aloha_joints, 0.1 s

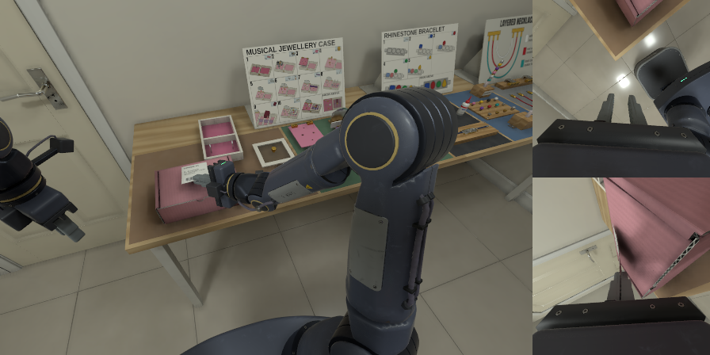R joints -30 32 -15 120 140 36 -61, 520 40 933, 66 68 -32, -42 -2 -91, 0. L joints -51 1 -48 98 -19 83 -34, 373 278 1013, -1 0 -100, -64 -77 0, 25. Torso joints 405. Base. Camera 49 -20 1418, 65 -18 -74, -27 -96 0
[-0.898, 0.024, -0.835, 1.711, -0.334, 1.449, -0.586, 0.23, -0.528, 0.562, -0.260, 2.088, 2.449, 0.630, -1.060, 0.00, 0.405, 0.000, 0.000, 0.000]

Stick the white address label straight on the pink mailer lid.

[-0.847, 0.230, -0.805, 1.620, -0.185, 1.380, -0.771, 0.00, -0.535, 0.598, -0.278, 2.124, 2.494, 0.695, -1.109, 0.00, 0.405, 0.000, 0.000, 0.000]
